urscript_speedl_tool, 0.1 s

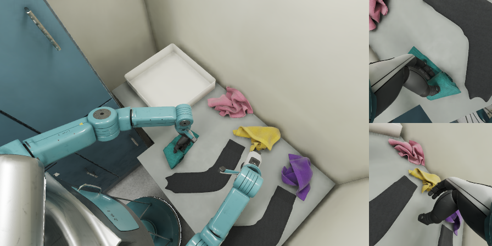R 192 841 201, 0 100 0, 58 0 82, 60, tips 15 9 124, 21 84 125, 4 84 125. L -89 898 298, -50 69 -53, -46 -73 -50, 31, tips 15 -24 125, 21 -70 126, 4 -69 125. Base. Camera 1744, -6 90 43, 100 7 0

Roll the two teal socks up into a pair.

speedl(in_tool([0.000, 0.000, 0.000, 0.00, 0.00, 0.00]), a=5) # right
rq_move(97) # right
set_thumb([0.000, 0.000, 0.000]) # right
set_index([0.000, 0.000, 0.000]) # right
set_middle([0.000, 0.000, 0.000]) # right
speedl(in_tool([0.000, -0.016, -0.028, 0.20, -0.01, 0.00]), a=5) # left
rq_move(172) # left
set_thumb([0.000, 0.000, 0.000]) # left
set_index([0.000, 0.000, 0.000]) # left
set_middle([0.000, 0.000, 0.000]) # left
set_base([0.000, 0.000, 0.00])
